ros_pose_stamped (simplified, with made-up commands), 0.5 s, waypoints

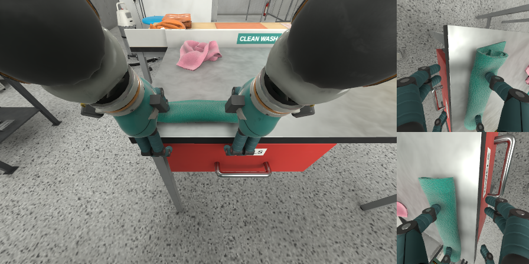R 408 -77 810, 48 10 -87, -87 0 -49, 83, tips 0 -51 146, 12 49 147, -12 49 147. L 406 78 809, 46 -11 -88, 89 0 47, 83, tips 0 51 145, 12 -49 146, -12 -49 146. Base. Head 0 48. Camera 187 0 1036, 67 0 -74, 0 -100 0
right_pose: {position: {x: 0.4077, y: -0.0766, z: 0.8100}, orientation: {x: -0.693, y: 0.674, z: -0.144, w: 0.210}}
right_gripper: {position: 0.0832}
right_thumb: {thumb_x: 0.0000, thumb_y: -0.0510, thumb_z: 0.1456}
right_index: {index_x: 0.0115, index_y: 0.0493, index_z: 0.1468}
right_middle: {middle_x: -0.0115, middle_y: 0.0492, middle_z: 0.1467}
left_pose: {position: {x: 0.4057, y: 0.0781, z: 0.8088}, orientation: {x: 0.693, y: 0.678, z: 0.131, w: 0.207}}
left_gripper: {position: 0.0833}
left_thumb: {thumb_x: 0.0000, thumb_y: 0.0510, thumb_z: 0.1454}
left_index: {index_x: 0.0115, index_y: -0.0494, index_z: 0.1465}
left_middle: {middle_x: -0.0115, middle_y: -0.0494, middle_z: 0.1464}
base: {forward: 0.0000, left: 0.0000, turn_left: 0.000}
head: {pan: 0.000, tilt: 0.836}

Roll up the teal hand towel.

right_pose: {position: {x: 0.3866, y: -0.0769, z: 0.8074}, orientation: {x: -0.683, y: 0.660, z: -0.187, w: 0.252}}
right_gripper: {position: 0.0509}
right_thumb: {thumb_x: 0.0000, thumb_y: -0.0346, thumb_z: 0.1457}
right_index: {index_x: 0.0115, index_y: 0.0302, index_z: 0.1469}
right_middle: {middle_x: -0.0115, middle_y: 0.0297, middle_z: 0.1467}
left_pose: {position: {x: 0.3851, y: 0.0792, z: 0.8062}, orientation: {x: 0.685, y: 0.663, z: 0.175, w: 0.245}}
left_gripper: {position: 0.0516}
left_thumb: {thumb_x: 0.0000, thumb_y: 0.0365, thumb_z: 0.1455}
left_index: {index_x: 0.0115, index_y: -0.0295, index_z: 0.1465}
left_middle: {middle_x: -0.0115, middle_y: -0.0295, middle_z: 0.1465}
head: {pan: -0.001, tilt: 0.836}
